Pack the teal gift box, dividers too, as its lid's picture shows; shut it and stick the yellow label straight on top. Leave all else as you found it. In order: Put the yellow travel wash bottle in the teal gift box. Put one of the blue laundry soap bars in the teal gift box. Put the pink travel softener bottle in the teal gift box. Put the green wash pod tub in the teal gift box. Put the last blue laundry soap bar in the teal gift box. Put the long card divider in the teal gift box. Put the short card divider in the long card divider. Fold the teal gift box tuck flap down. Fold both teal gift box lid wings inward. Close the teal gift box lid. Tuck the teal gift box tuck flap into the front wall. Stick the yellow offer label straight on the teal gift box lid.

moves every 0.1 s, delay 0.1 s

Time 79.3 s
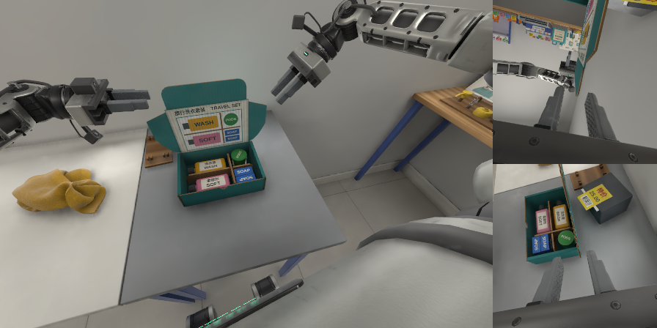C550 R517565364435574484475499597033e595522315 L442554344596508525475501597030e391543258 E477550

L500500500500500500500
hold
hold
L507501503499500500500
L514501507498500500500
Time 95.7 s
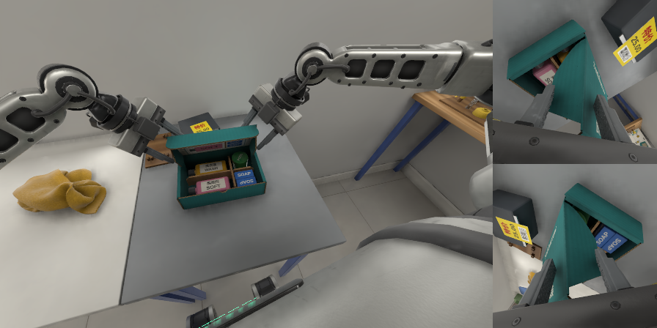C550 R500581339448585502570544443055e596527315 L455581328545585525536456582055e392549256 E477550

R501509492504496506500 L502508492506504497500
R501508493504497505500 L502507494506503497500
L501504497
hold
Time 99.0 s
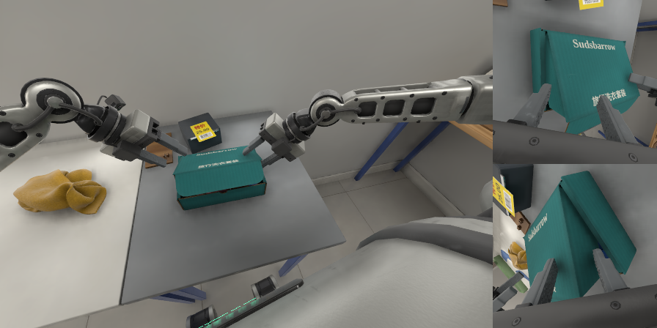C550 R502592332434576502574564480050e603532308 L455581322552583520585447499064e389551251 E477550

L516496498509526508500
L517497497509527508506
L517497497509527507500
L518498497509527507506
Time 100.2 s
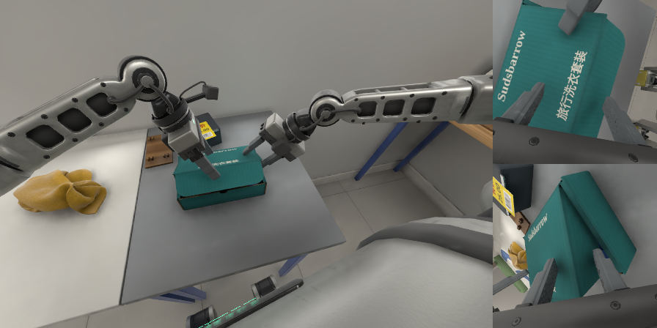C550 R502592332434576501574564480050e603532308 L479584319537593497529486405081e407546271 E477550

R503481526501495499500 L504508499501502500500
R489484533502492499481 L501504500
R473493532502488498500
R462503527502485497481
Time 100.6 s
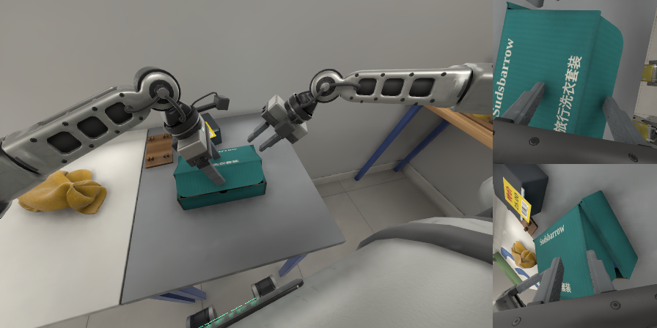C550 R502586342435576498576564485028e600530311 L481587319536593497523488403081e409548272 E477550

R457515521502484496500
R457523516503486497491
R460529513503488498500
R464532511502490498500
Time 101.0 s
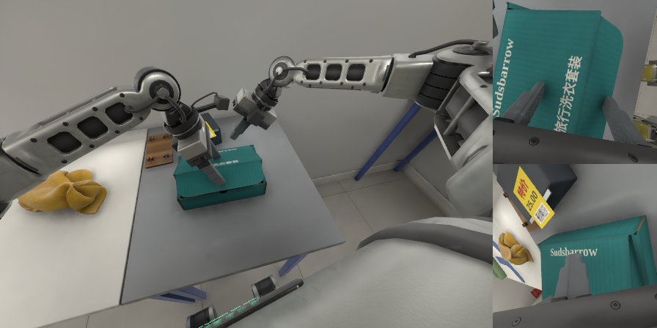C550 R482592352442580485580560507000e573536327 L481587319536593497523488403081e409548272 E477550

R472532506502493498500
R481529500502496498500
R490521496501498499500
R496513493
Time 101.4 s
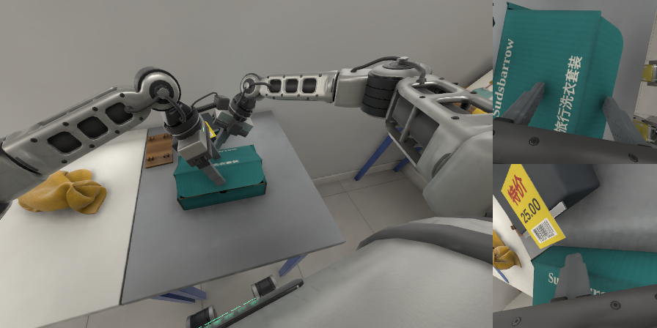C550 R471605353446582481580557517000e561542329 L481587319536593497523488403081e409548272 E477550

R500506495
hold
hold
hold
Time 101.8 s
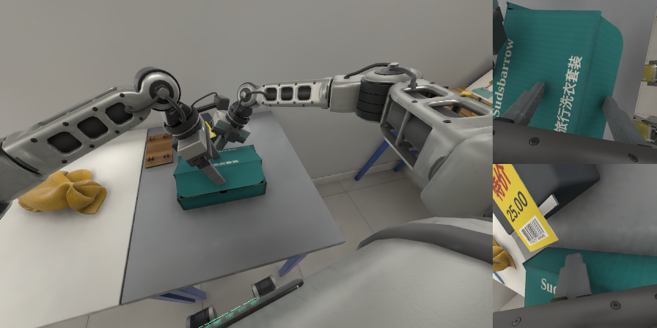C550 R471607352446582481580557517000e561542329 L481587319536593497523488403081e409548272 E477550

L500503501505500501497
L500506501511500502500
L500507501513499503494
L499505502513499503489
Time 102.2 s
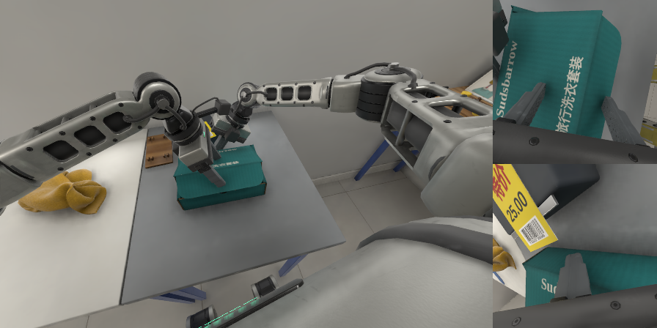C550 R471607352446582481580557517000e561542329 L481589319533594509523501403073e407548270 E477550

R500500500 L499505503512500503500
L499505504512500502494
L499505504511500502500
L499504504511500502495
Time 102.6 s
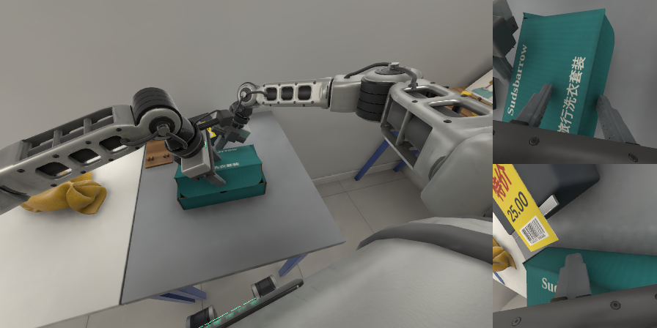C550 R471607352445582481580557517000e561542329 L481591320529592525523519405062e404549268 E477550

L499503505510499502500
L498504505509500503495
L499504504509500503500
L499505504509499502500
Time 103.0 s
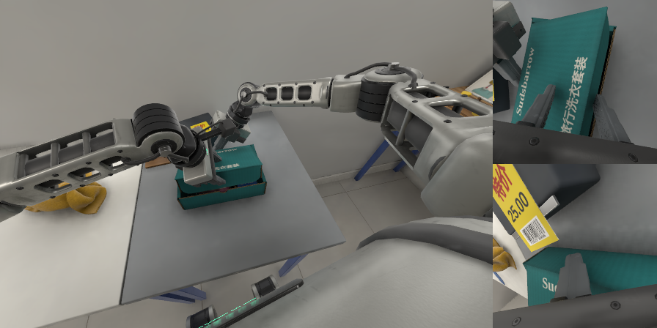C550 R471607352445582482580557517000e561542329 L481592321526589538522532408053e403550267 E477550

L499507503509499502500
L499508501509500502500
L499508500507500501500
L499508500504500501503
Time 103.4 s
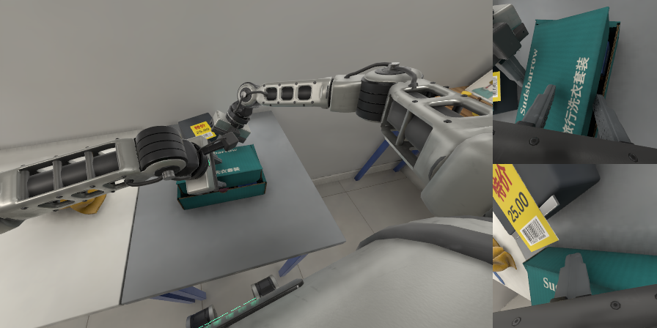C550 R471607352445582482580557517000e561542329 L481595320524585547521543412053e402553265 E477550

L500507500
L500506500499499500500
L500504500
L499502501
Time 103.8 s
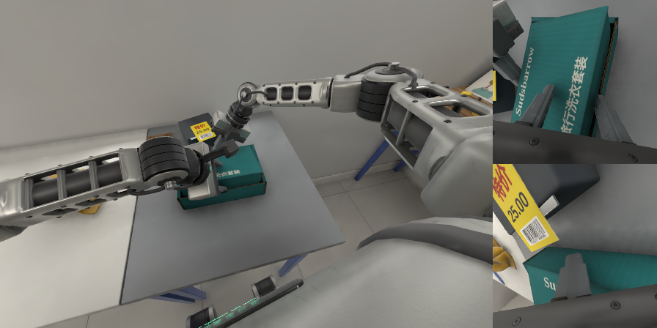C550 R471607352445582482580557517000e561542329 L481597320524585547521543412056e402554264 E477550

hold
L499501502
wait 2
R507495507 L499501502497500499500
R513490515499499503500 L499501502493500499500
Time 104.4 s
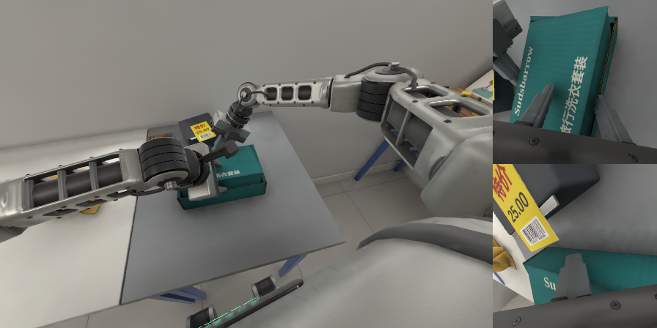C550 R471607352445582481580557517000e561542329 L481597319524585547522542412056e402554264 E477550

R516489517498501511500 L500502501490500498497
R516493513497502519510 L501503500489500498500
R512495511496503524500 L500504499488500498500
R507495510496503526508 L500504499487500497500
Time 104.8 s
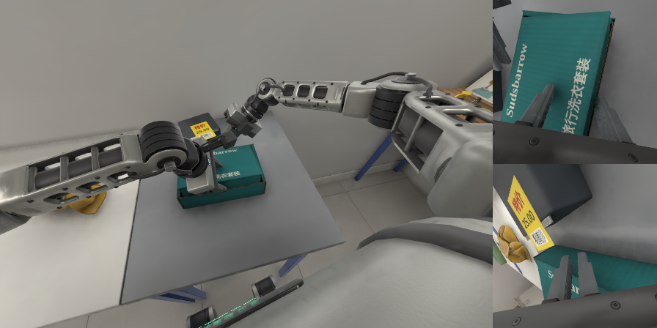C550 R478602359427565479564576512010e571549325 L481598320527590533523527406056e403553266 E477550

R504495510497504526500 L500504499486500497500
R504495509497505526506 L500504498487500497500
R504495509497506526500 L500505499488500498500
R502495509498506525500 L500506499489499498500
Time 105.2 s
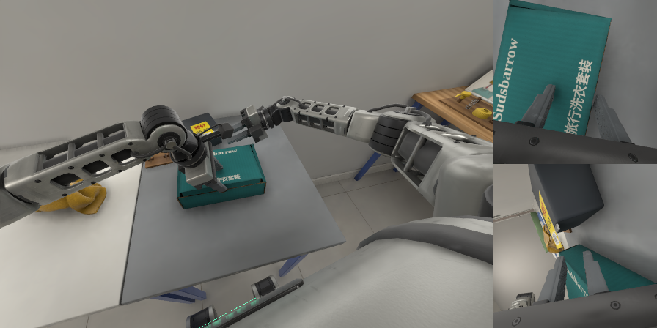C550 R480601362408535482535594505024e574558320 L481599319532593518523511403054e405553267 E477550

R496496506499506522500 L500505499492499498500
R492498504499505517500 L500506499495500499500
R494499502499503510500 L500507499496500500500
L500507499496500500500
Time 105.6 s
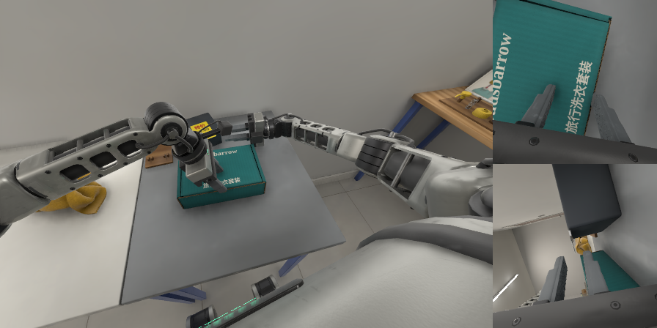C550 R478599365401506489506600500024e570569315 L481601319533594509524501403054e407553269 E477550

L500505499
L500501499
L500493499
L498483500500502500500
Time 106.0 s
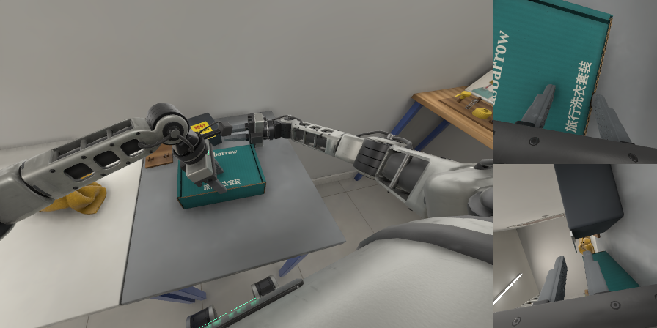C550 R478599365401505489505600500024e569570314 L481600319533594507524499403054e407553269 E477550

L492477503502511502500
L484479505504520505495
L478486507505526507500
L474494508505529507491
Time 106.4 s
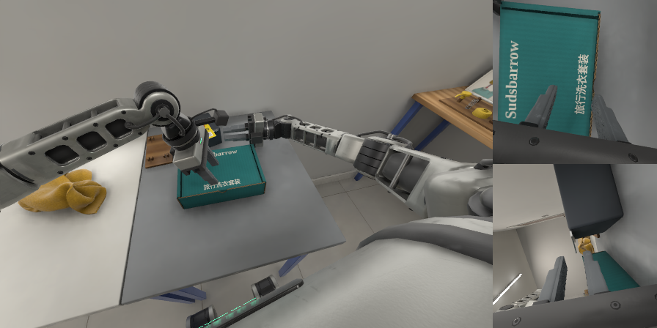C550 R478599365401505489505600500024e569570314 L475592321529596504498505400049e406547270 E477550

L473498509505530507500
L473499509505531507489
L473500509504531507500
L472499509504530507489
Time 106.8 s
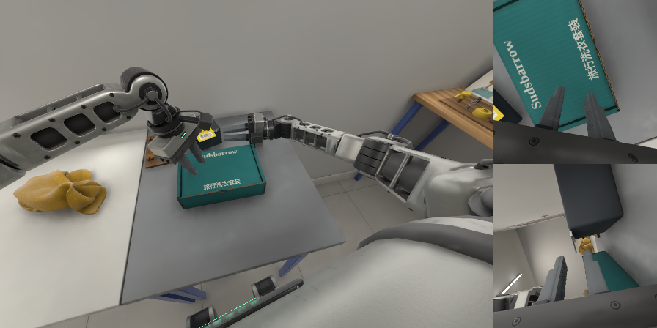C550 R478599365401505489505600500024e569570314 L464591324520598500458509410029e405543271 E477550

L472499509505531506500
L471498510505531506500
L470498511504531507500
L469498512504530507500
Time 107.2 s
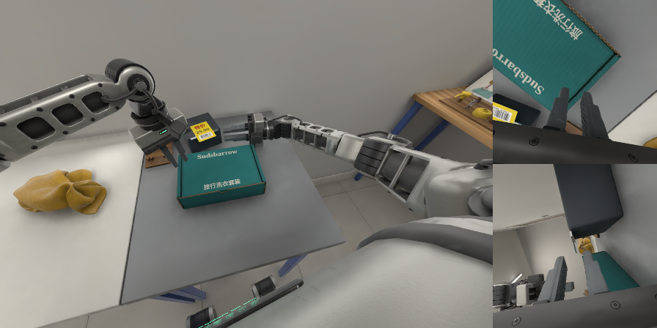C550 R478599365401505489506600500024e569570314 L452591328510599499422508438018e404540270 E477550

L470498511502529507500
L473498509501526506497
L485499506501516504500
L495500502
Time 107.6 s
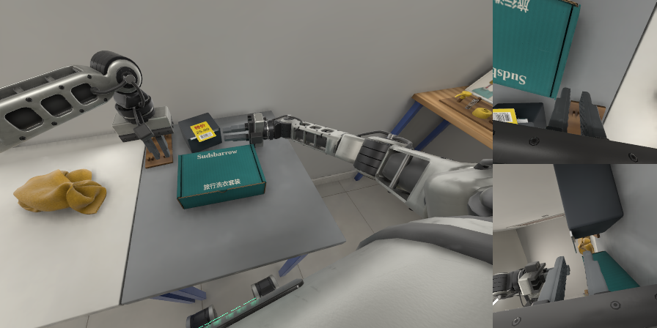C550 R478599365401505489505600500024e569570314 L440590332501600500403501474015e402536270 E477550

L500500500500501500500
hold
hold
hold
R492501500500495500500
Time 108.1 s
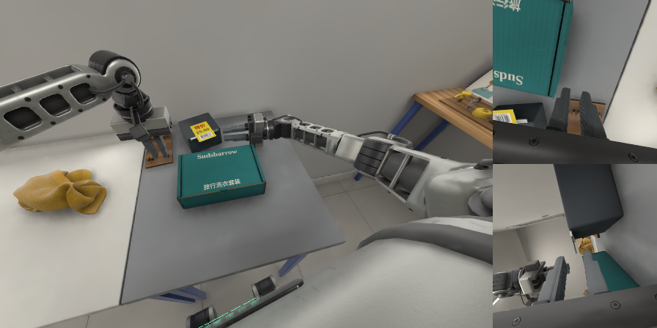C550 R478599365401505489505600500024e569570314 L439590332500600500403500476015e402536270 E477550

R484501500500491500500
R481501499501492501500
R483500498501496501500
R485500497500498500500
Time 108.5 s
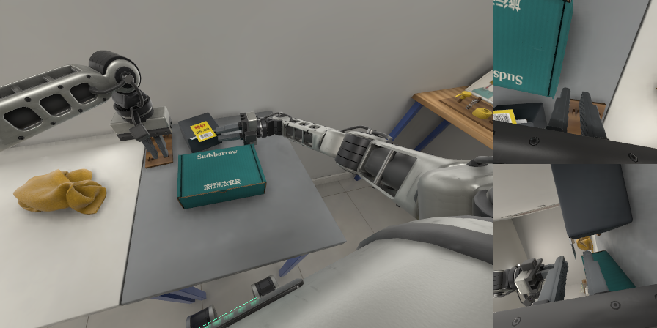C550 R472599364402505479505600501024e560570317 L439590332500600500403500476015e402536270 E477550

R486500498
R491501499
hold
R500500500
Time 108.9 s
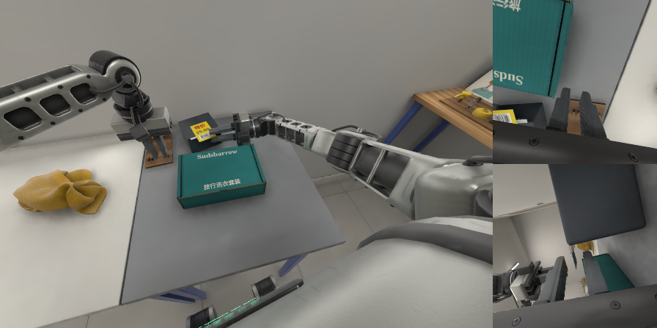C550 R467600364403505478505600501024e555570318 L439590332500600500403500476015e402536270 E477550

R500500500500500500476
hold
hold
hold
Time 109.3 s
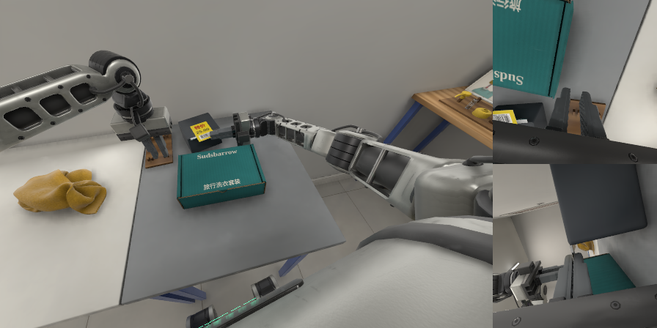C550 R467599364403505478505600501000e554570318 L439590332500600500403500476015e402536270 E477550

hold
hold
R499495501
R499489501
R498484502
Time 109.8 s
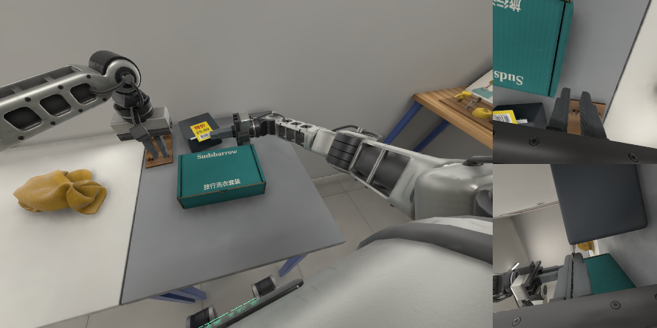C550 R467599364403505478505600501000e555569318 L439590332500600500403500476015e402536270 E477550

R498484502
R500480500499501500500
R504476496499502500500e526491501
R511479485498504500500
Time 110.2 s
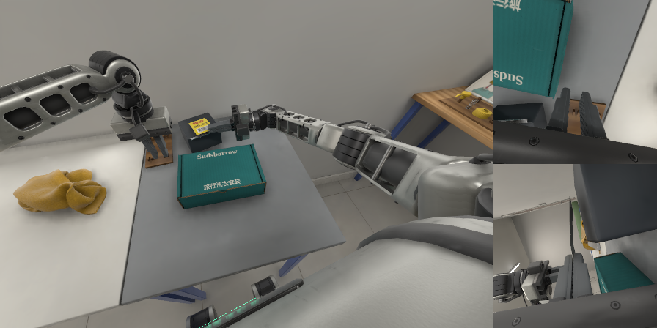C550 R466591364402505479505600501000e559567319 L439590332500600500403500476015e402536270 E477550

R517485473496507499500
R522490464495508499500
R525492458494509499500
R526496456494509498500
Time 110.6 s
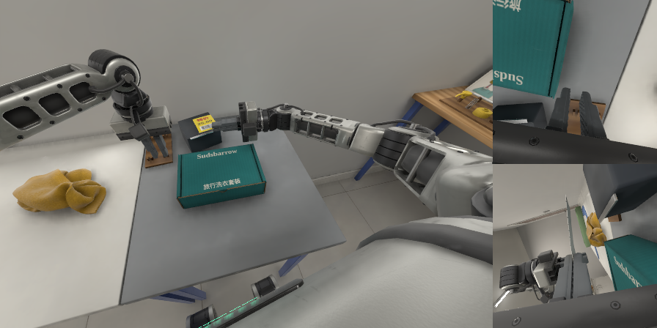C550 R473584354401506488507600495000e580564314 L439590332500600500403500476015e402535270 E477550

R526498455494510498500
R525501457494509498500
R523505461494508498500
R517511469496506498500
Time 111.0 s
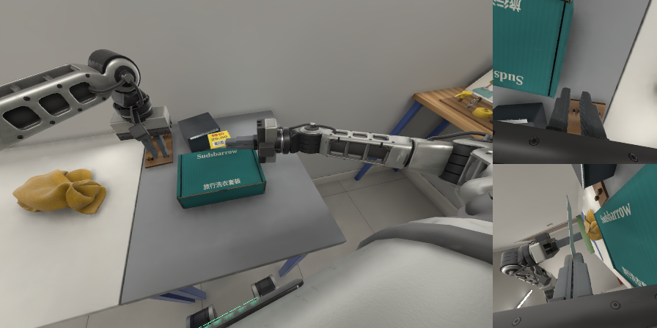C550 R485583335400509502509598485000e601559301 L439590332500600500403500476015e402536270 E477550

R511518479497504499500
R506516489498502500500
R502508496
hold
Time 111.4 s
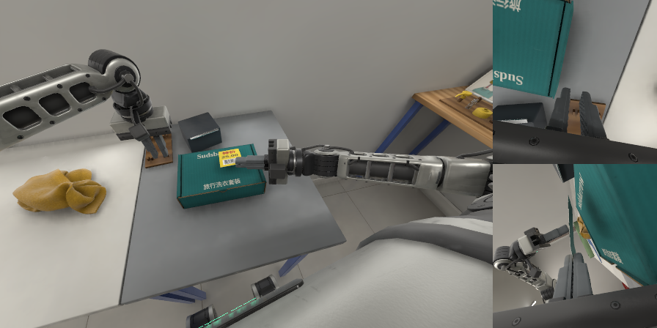C550 R491589326401512509510597479000e607559292 L439590332500600500403500476015e402536270 E477550

hold
R500500500 L503501501
R500504500 L521503504
R500509500 L539507508
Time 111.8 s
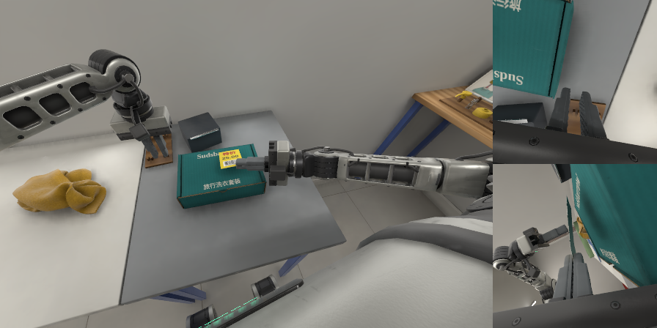C550 R491590326401512509510597479000e607559292 L440590332500600500403500476015e403536270 E477550

R500512500 L548508509
R500512500 L549508509
R500512500 L549508509
R500511500 L548508509
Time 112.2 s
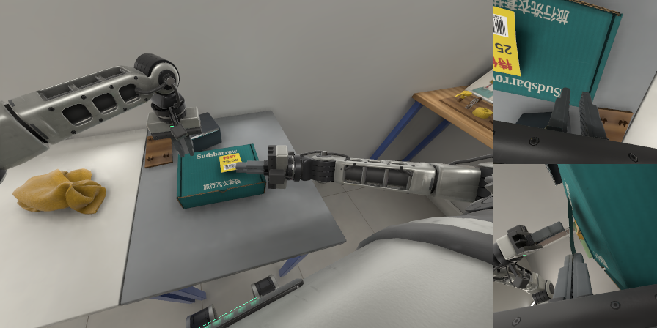C550 R491594326401512509510597479000e606562291 L459593336500600500403500476015e416537278 E477550

R500506500 L547508509
L544508508
L533509506501501500500
R500500500 L519509504
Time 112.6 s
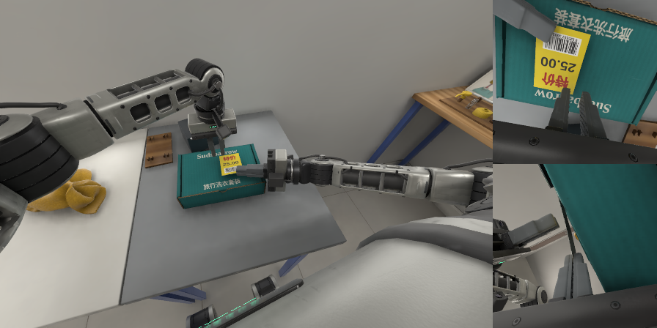C550 R491597326401512509510597479000e605564290 L479596340500600499403500476015e434538284 E477550

L508509502
L503509501
L500510500
R500500500500500500513 L500509500
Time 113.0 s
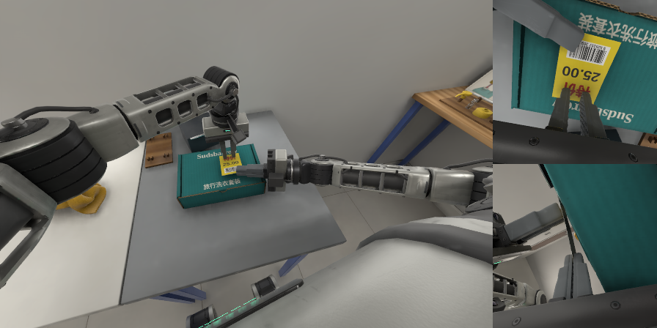C550 R491597326401512509510597479000e605564290 L484600342500600500403500477015e440540285 E477550

R500497500 L499506500
R500496501 L499506500
R500497500
R501499500
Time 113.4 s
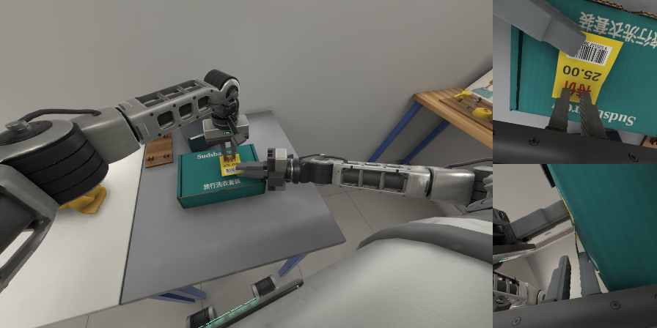C550 R491596326401512509510597479013e605563291 L484601342500600501403500477015e440541285 E477550

R506499500
R511499500
R513499499
R514499499
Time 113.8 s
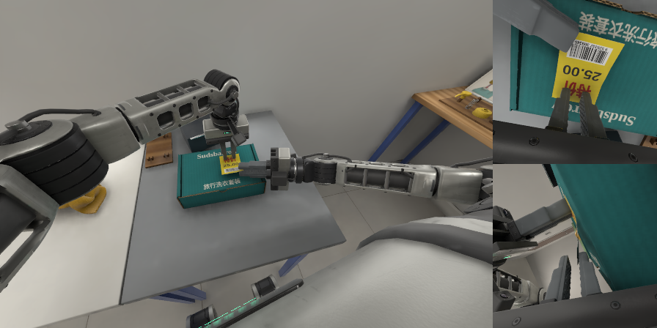C550 R494595326401512509510597479013e607561290 L484601342500600501403500477015e440541285 E477550

R514498499
R514496499500500500506
R515492499 L499501498
R518488499500500500510 L500496496
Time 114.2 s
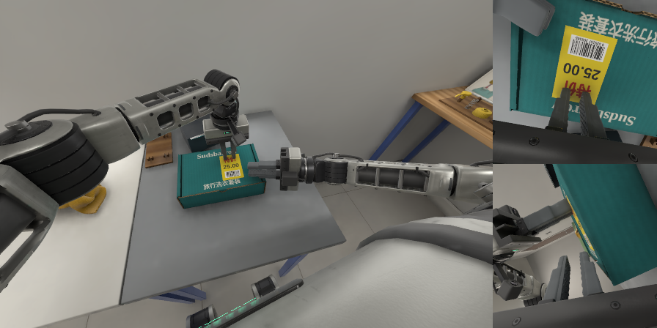C550 R500594325401512509510597479019e611557288 L484601342500600501403500477015e440541285 E477550

R520481498 L502496489
R521477498500500500510 L503498483
R521476497 L502505487
R520476497500500500510e499436516 L501510496
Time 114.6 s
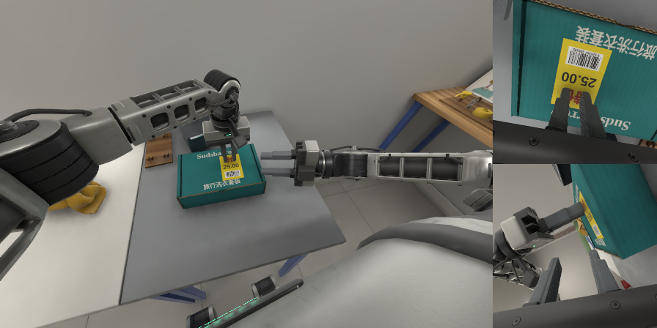C550 R508587324401512509510597479039e616544287 L485600337500600501403500477015e436540284 E477550

R520476497
R520477500 L500505500
R513486501 L500500499
R504495501500500501500 L501495496
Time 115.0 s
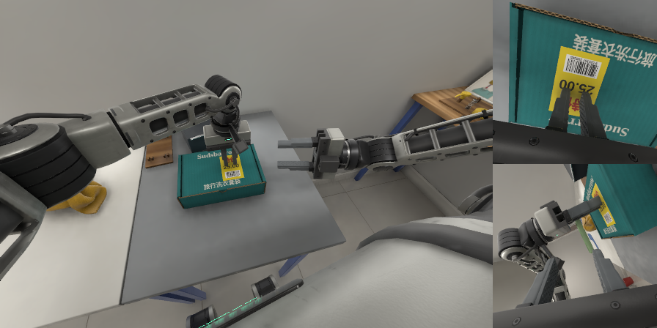C550 R517577323401513509510597479049e613516294 L486602336500600501403500477015e436541284 E477550

L503495489
L503499484
L502506488
L501509496
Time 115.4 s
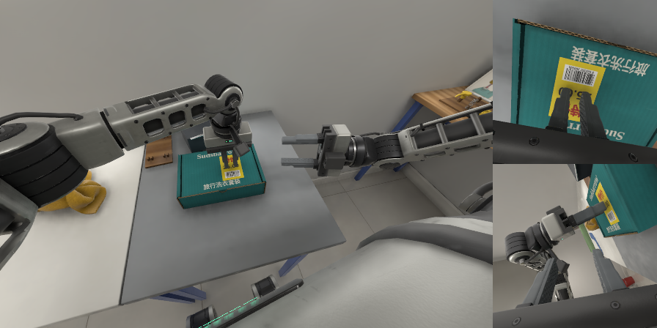C550 R518575323401512509510597479049e613514293 L487601331500600500403500477015e433542283 E477550

L500507500
L500504500
L500499499
L501495496
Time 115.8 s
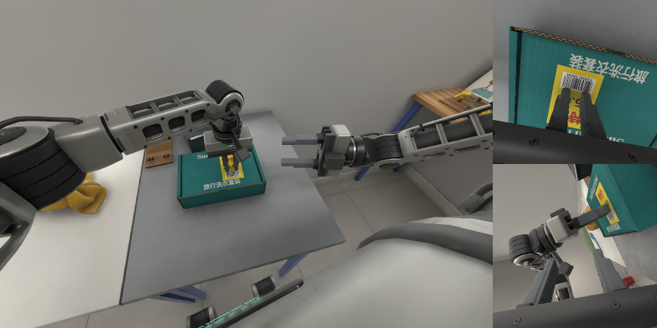C550 R518575323401512509510597479049e613514294 L487602331500600501403500477015e433542283 E477550

L503494489
L504499484
L502506488
L501509496
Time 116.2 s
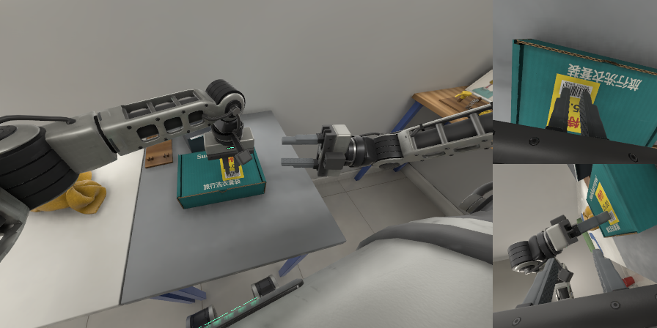C550 R518575323401512509510597479049e613514293 L488601326500600500403500477015e430542283 E477550

L500507500
hold
L500505500499500500500
hold
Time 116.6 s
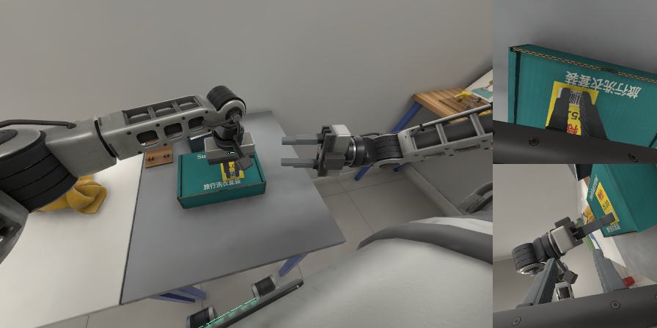C550 R518575323401512509510597479049e613514294 L488602326500600500403500477015e430542283 E477550

hold
L499493500
L496482500499500500506
L485476498
L473478494500500500512e473493493
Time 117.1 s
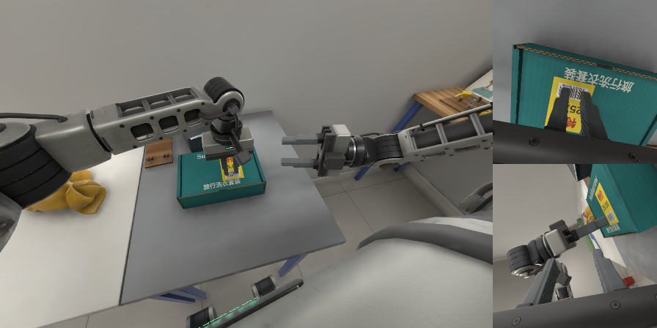C550 R518575323401512509509597479049e612514293 L485596325500600500403500477021e427539282 E477550

R500500500 L463481492
L458483491500500500507
L456483491
L455484490500500500507
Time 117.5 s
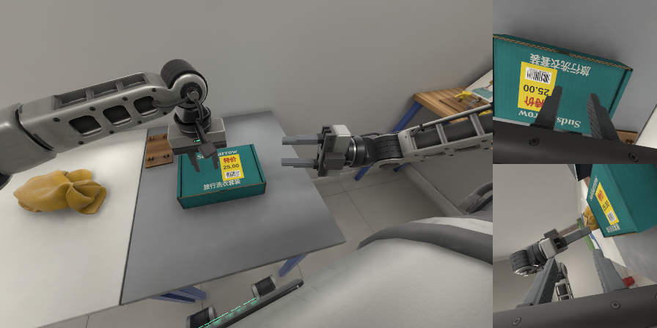C550 R518575323401512509510597479049e613514293 L470589321500600500403500477036e415537278 E477550

L456484490
L456483491499500500507
L456484491
L459485491
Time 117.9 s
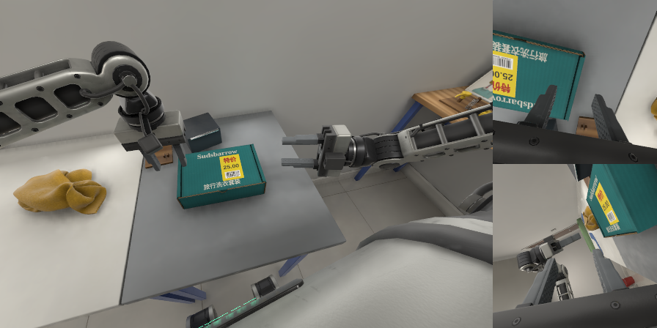C550 R518575323401512509510597479049e613514293 L451582317501600500403501477050e400533268 E477550

L474491494
hold
hold
L501500501
